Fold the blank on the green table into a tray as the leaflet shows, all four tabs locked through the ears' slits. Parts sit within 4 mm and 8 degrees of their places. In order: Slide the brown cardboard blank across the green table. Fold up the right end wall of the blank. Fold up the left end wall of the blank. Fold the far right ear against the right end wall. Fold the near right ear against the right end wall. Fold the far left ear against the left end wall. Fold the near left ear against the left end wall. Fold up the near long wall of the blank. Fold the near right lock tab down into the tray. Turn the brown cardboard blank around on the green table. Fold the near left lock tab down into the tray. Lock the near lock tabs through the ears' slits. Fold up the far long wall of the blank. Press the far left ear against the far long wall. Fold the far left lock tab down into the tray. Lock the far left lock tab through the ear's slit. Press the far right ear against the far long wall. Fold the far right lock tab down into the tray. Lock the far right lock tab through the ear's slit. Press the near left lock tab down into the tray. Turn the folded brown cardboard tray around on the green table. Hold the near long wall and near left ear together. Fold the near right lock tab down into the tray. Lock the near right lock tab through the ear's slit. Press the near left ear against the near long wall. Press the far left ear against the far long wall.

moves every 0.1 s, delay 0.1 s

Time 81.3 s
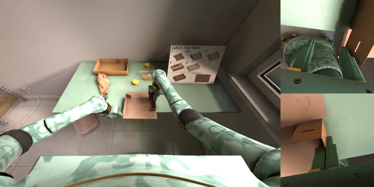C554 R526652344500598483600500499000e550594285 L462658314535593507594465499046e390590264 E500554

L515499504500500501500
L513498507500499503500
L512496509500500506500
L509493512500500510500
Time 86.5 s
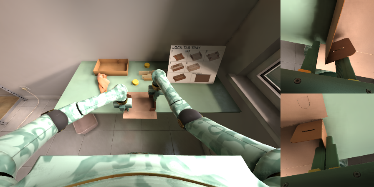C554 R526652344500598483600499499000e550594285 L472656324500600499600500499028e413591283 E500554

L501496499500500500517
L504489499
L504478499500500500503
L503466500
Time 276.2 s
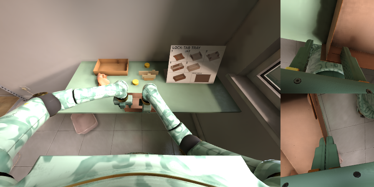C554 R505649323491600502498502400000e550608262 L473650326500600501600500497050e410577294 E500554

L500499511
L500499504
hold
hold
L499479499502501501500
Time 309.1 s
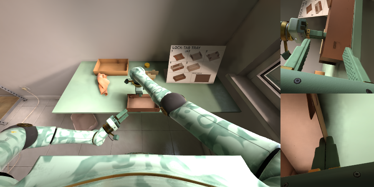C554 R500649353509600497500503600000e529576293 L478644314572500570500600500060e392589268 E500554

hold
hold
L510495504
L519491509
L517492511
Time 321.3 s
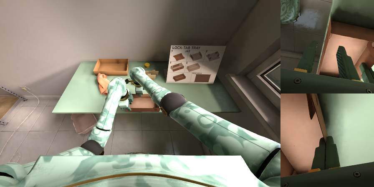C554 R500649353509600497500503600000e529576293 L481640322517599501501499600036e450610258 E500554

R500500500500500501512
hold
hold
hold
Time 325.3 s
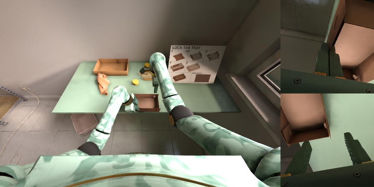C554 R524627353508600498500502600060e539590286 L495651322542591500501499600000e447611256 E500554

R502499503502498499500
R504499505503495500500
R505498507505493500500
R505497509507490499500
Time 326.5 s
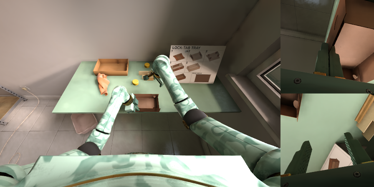C554 R531624365513593535440479578060e555594285 L495651322542591500501499600000e447611256 E500554

R508498508511465481500e529506492
R509499505510464477500e529505491
R511500502509463472500e530504489
R513500499508462468500e530503488
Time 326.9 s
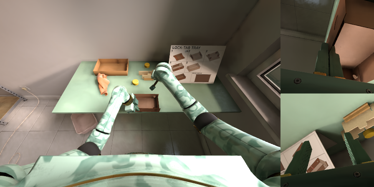C554 R534623368516581556406495535060e567597282 L495650322542591500501499600000e447611256 E500554

R515500497507462464500e530502487
R517500494506463459500e529501486
R517499492505465456500e528500486
R517498490504466454500e528500486
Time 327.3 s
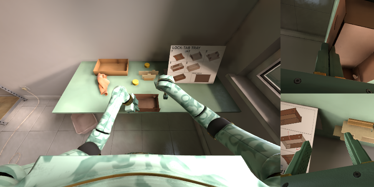C554 R541624366521565573413547484060e579598277 L495651322542591500501499600000e447611256 E500554

R517497489503466451500e528499485
R514497486502468450500e527497484
R511497484502469449500e526495484
R508497481502471448500e525494484
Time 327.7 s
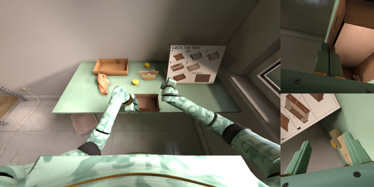C554 R547622361522546586480588458060e591597270 L495651322542591500501499600000e447611256 E500554

R506497479502472448500e525494484 L500500500
R503498477502473449500e524493483
R501500475502474450500e523492483
R499499473503475451500e522490484
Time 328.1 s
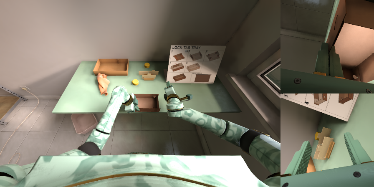C554 R549621352514530594561573468060e602594263 L495651322542591500501499600000e447611256 E500554

R498500471503477453500e521489485
R497500472504479456500e519489486
R496501471505480458500e518489486
R495501471505481461500e517489487
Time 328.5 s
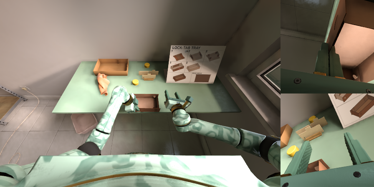C554 R548622340499522598599516497060e611590257 L495651322542591500501499600000e447611256 E500554

R496500471505482463500e516488488
R496500473506483466500e514488488
R496500475506485470500e512489490
R496501475506486472500e511490491
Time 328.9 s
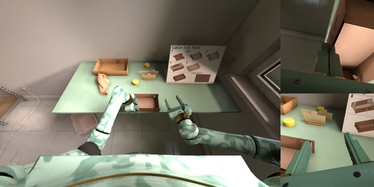C554 R546622328485519597591464521060e617585252 L495651322542591500501499600000e447611256 E500554

R496500477506487475500e510491492
R497499480505489479500e508491493
R497500483505491483500e507492494
R498500486504492486500e505494495
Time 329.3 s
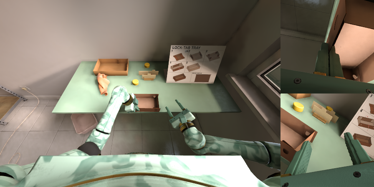C554 R545622319475519595568433532060e621581248 L495651322542591500501499600000e447611256 E500554

R498500489503494489500
R499499492502496492500
R499499495502498496500
R499499498501499498500
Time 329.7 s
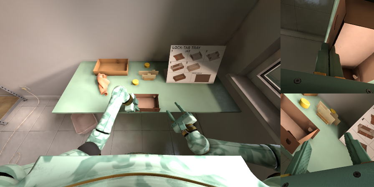C554 R544622315470519593554423533060e623578246 L495651322542591500501499600000e447611256 E500554

R500500499
hold
hold
R496505499504496497500
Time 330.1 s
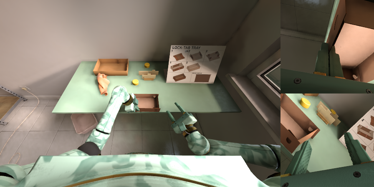C554 R544622314470519593553422533060e623578246 L495651322542591500501499600000e447611256 E500554

R493510499508492493500
R492513498510490491500
R492513498510490491500
R492513498509490491500
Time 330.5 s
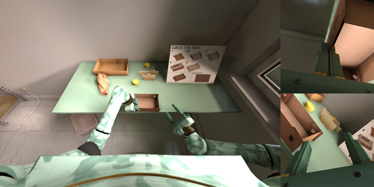C554 R542626314461512591542414529060e622580247 L495651322542591500501499600000e447611256 E500554

R492513498510490491500
R492513498510489491500
R492513498509490491500
R493513498509490490500
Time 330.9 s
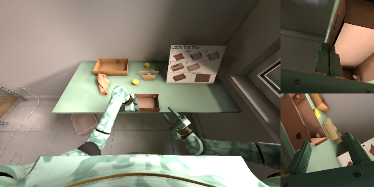C554 R538632313449505586526406521060e620582250 L495650322542591500501499600000e447611256 E500554

R492514497510490491500
R492513498510490491500
R492514498509490491500
R490514501509490491500
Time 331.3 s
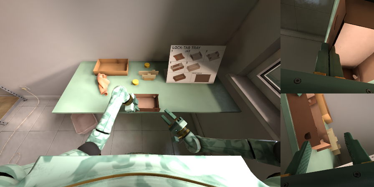C554 R535637312437501578510401510060e617584253 L495651322542591500501499600000e447611256 E500554

R487514505508491492500
R486510509505495495500
R487506512
R493502508
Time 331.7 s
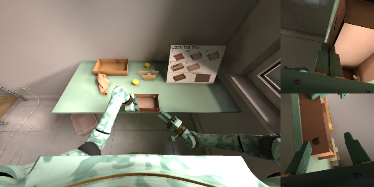C554 R529643315430500571501400500060e613587258 L495651322542591500501499600000e447611256 E500554

R498500503
hold
hold
R494496506
R488493512
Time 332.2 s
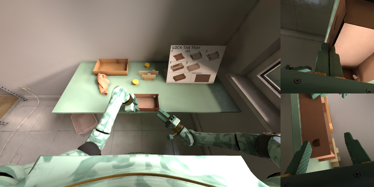C554 R528643316430500571500400501060e611588259 L495651322542591500501499600000e447611256 E500554

R488494513
R493497510
R497499508
R499499506
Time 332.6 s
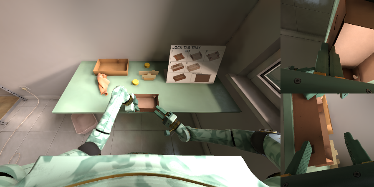C554 R524641322430500571500400501060e609589262 L495651322542591500501499600000e447611256 E500554

R500498503
R500497501
R500496500
R500496500
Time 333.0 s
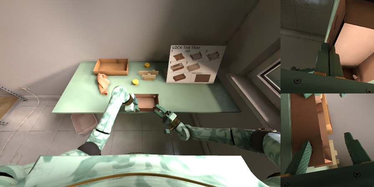C554 R524640323430500571500400501060e609589262 L495650322542591500501499600000e447611256 E500554

R499497500
hold
R499500498
R500503495
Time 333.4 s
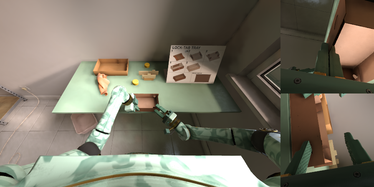C554 R524640323430501571500400501060e609588262 L495650322543590500501499600000e447611256 E500554

R503504491
R506504489
R511503486
R513503485
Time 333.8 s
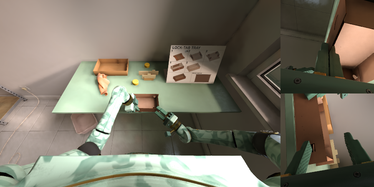C554 R526641319430500571500400501060e610589261 L495651322542591500501499600000e447611256 E500554

R509502490
hold
hold
hold
R504496498496504504500e502498498
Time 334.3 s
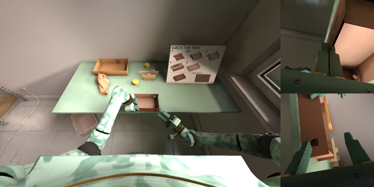C554 R529642316430500571500400501060e612588258 L495651322542591500501499600000e447611256 E500554

R509493497491509508500
R512491497489511510500
R512491497490511510497
R512491497490511510497
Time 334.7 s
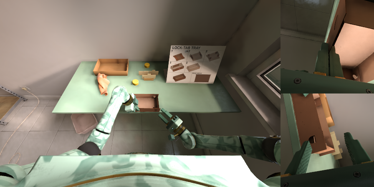C554 R532640315437502578510401510060e614587256 L495651322542591500501499600000e447611256 E500554

R511491497489511510500
R511491496489511510500
R511491496490511510500
R511491497490511510500
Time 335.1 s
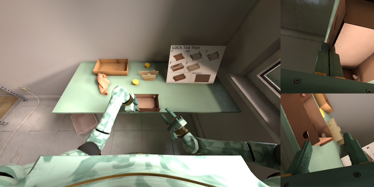C554 R537636314450507586527407523057e617586250 L495651322542591500501499600000e447611256 E500554

R511492497490511510500
R511492496490511510500
R510492496489511510497
R507493499489512509500
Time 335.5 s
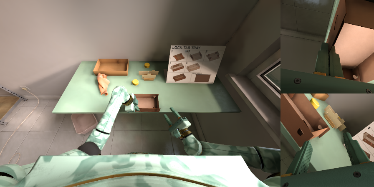C554 R542633313463514592545416531057e619584245 L495651322542591500501499600000e447611256 E500554

R504496501489511509500
R500498503488511508500
R498499504488511508500
R497499505488511508500
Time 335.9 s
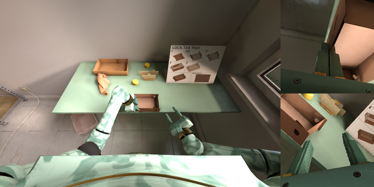C554 R544631313476526593561429536054e619584243 L495651322542591500501499600000e447611256 E500554

R497499505488511508497
R497499504487511507500
R496500504487511507500
R496500504487511508500
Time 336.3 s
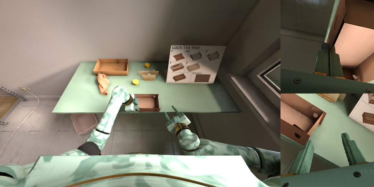C554 R543631315487541590574444536051e616588244 L495651322542591500501499600000e447611256 E500554

R497499504487511508497
R497499504488511507500
R496499504488511507500
R496500503487511508500
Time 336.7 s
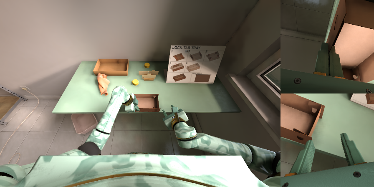C554 R541631317495556583585459532048e611593245 L495651322542591500501499600000e447611256 E500554

R496499503487511508497
R496499503487511508500
R496499503487511508500
R495499503488511507500
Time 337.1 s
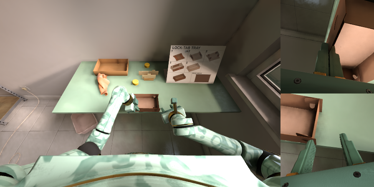C554 R539631318500570571594476524045e604598247 L495651322542591500501499600000e447611256 E500554

R495499502488510507500
R497499501492506504500
R499499500497503501497
R500500500500501500497
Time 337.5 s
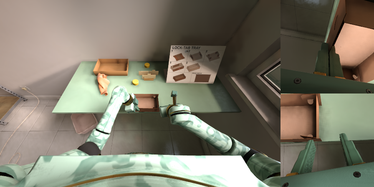C554 R538631319502581559598488514045e597603249 L495651322542591500501499600000e447611256 E500554

hold
hold
hold
R498499500495504503500
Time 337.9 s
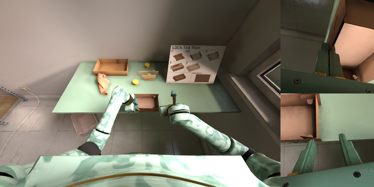C554 R538631319502581559598488514042e596603250 L495651322542591500501499600000e447611256 E500554

R496499502490509506500
R495499503488512508500
R495500502488513508497
R496501501491514507500
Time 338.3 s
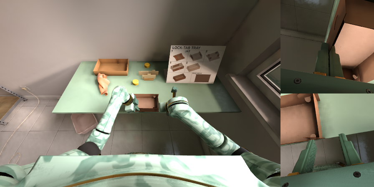C554 R536631320501588547600498501042e590606251 L495651322542591500501499600000e447611256 E500554

R496502501493515506500
R496502501494516505500
R496503501495517505500
R497503501495517504500
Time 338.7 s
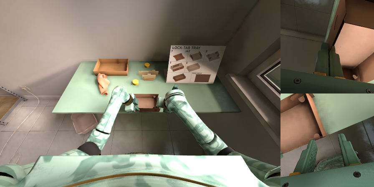C554 R534631321502593537598506479039e580609252 L495651322542591500501499600000e447611256 E500554

R497503501495517504500
R496503500495518505500
R496503500496518505500
R496503500496517504500
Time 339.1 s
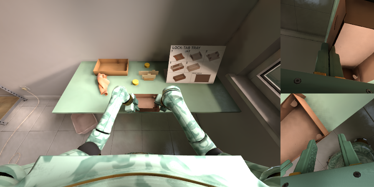C554 R533633321504596529588510454039e570611252 L495651322542591500501499600000e447611256 E500554

R496503501495517504500
R496503501495517505500
R495503500496517505500
R495503500496517505500
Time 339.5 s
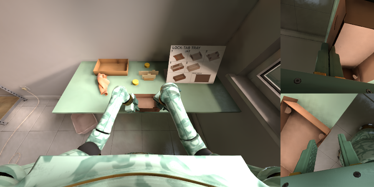C554 R531634322504598522573512433039e560612251 L495651322542591500501499600000e447611256 E500554

R496503500495517505500
R496502501495517504500
R496502501496516504500e484498502
R497501501498510503500e507499507
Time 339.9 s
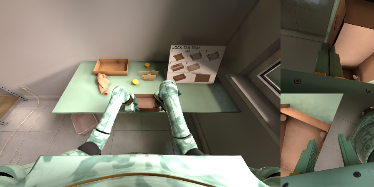C554 R529636322502599514553511416039e550612251 L495651322542591500501499600000e447611256 E500554

Re530499513
R500499500e541497518
Re544493521
R499499500e546488524
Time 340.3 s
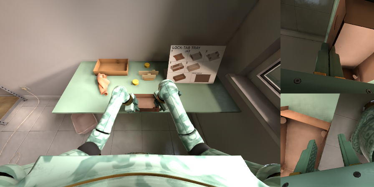C554 R529636322501599514548511413039e558611256 L495651322542591500501499600000e447611256 E500554

R499499499e545483526
Re543479527
R500500499499501501497e537477526
R498501500497507503500e523482520
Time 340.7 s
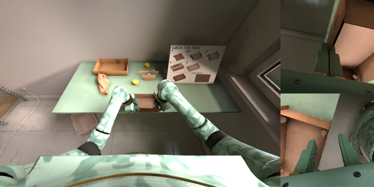C554 R529636322502599514547512413039e577605266 L495651322542591500501499600000e447611256 E500554

R496502500495514505500
R495502500495517506500
R495502500495517506500
R496502501495516505500
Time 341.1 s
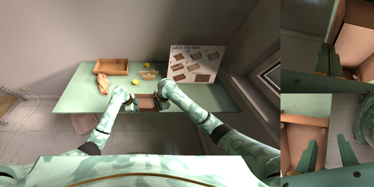C554 R527637322497600508528509404036e581600271 L495651322542591500501499600000e447611256 E500554

R495502501495516505500
R494502501495517505500
R495502501496516504500
R497501501498510503500
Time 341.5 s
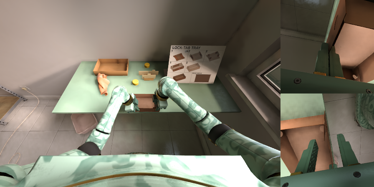C554 R525638323491600502504503400036e580601272 L495651322542591500501499600000e447611256 E500554

hold
hold
R501501499500499500488
R501509500
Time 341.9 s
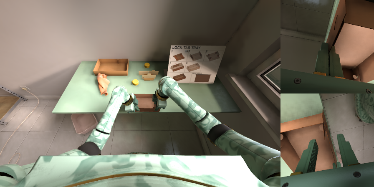C554 R524638323489599502498502400034e579601272 L495651322542591500501499600000e447611256 E500554

R502518500500500500493
R501519500
R501514500
R500507500
